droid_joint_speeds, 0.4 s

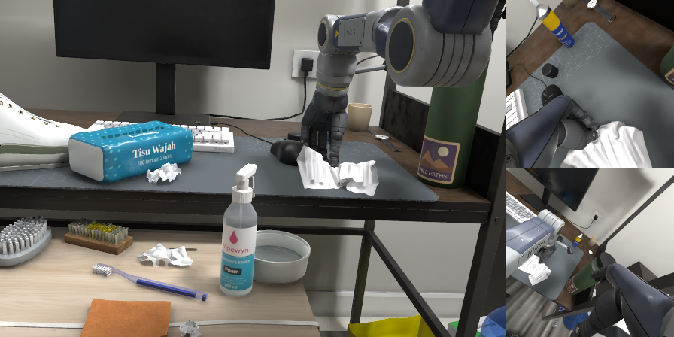R joints -94 36 45 112 -52 -100 21, 357 60 1042, 0 0 -100, 100 0 0, 96, tips 15 -12 123, 21 106 124, 4 106 125, -13 107 122, -28 104 102. L joints 4 28 3 58 0 -75 -7, 516 238 774, -44 0 -90, -90 0 44, 0, tips 15 -39 125, 21 -51 126, 4 -49 126, -13 -48 122, -28 -50 110. Torso joints 660. Camera -355 476 1029, 95 -10 -30, -8 -99 7

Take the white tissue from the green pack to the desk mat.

[0.00, 0.00, 0.00, 0.00, 0.00, 0.00, 0.00, 0.00, 0.000, 0.000, 0.000, 0.000, 0.000, 0.000, 0.000, 0.000, 0.000, 0.000, 0.000, 0.000, 0.000, 0.000, 0.000, 0.00, 0.00, 0.00, 0.00, 0.00, 0.00, 0.00, 0.71, -0.003, 0.053, 0.007, 0.001, -0.046, 0.003, 0.000, -0.041, 0.001, -0.001, -0.039, 0.000, 0.003, -0.034, -0.003, 0.000]
